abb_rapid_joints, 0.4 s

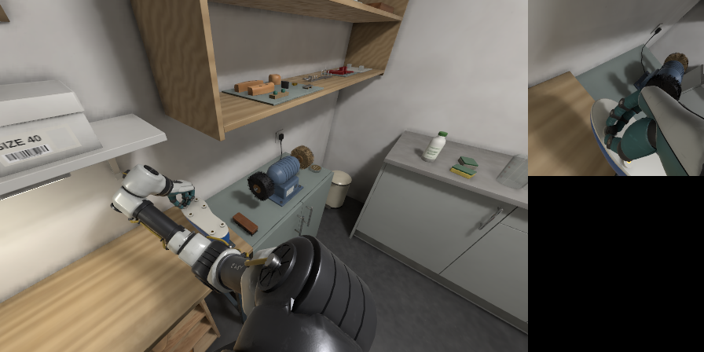R joints 37 14 80 -28 -110 71, 507 -436 1025, 0 0 -100, -1 -100 0, 10, tips 15 33 124, 24 57 124, 6 58 125, -10 42 56, -22 42 51. Torso joints 417. Base. Camera 29 -85 1535, 31 -74 -60, -92 -39 1
MoveAbsJ [37.4,14.0,80.3,-27.7,-110.1,71.1], vmax, fine, tool0;
g_MoveTo 9.9;
Set_thumb [15.1,32.8,124.1];
Set_index [24.0,57.4,124.5];
Set_middle [5.8,58.0,125.4];
Set_ring [-10.1,42.1,56.3];
Set_little [-21.8,41.7,51.1];
Set_torso [417.4];
Set_base [0.0,0.0,0.0];

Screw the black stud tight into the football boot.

MoveAbsJ [36.9,14.3,81.3,-26.9,-109.5,69.2], vmax, fine, tool0;
g_MoveTo 12.0;
Set_thumb [14.2,30.8,124.1];
Set_index [23.9,59.7,124.5];
Set_middle [5.8,60.1,125.4];
Set_ring [-10.5,41.8,56.8];
Set_little [-21.1,41.0,51.6];
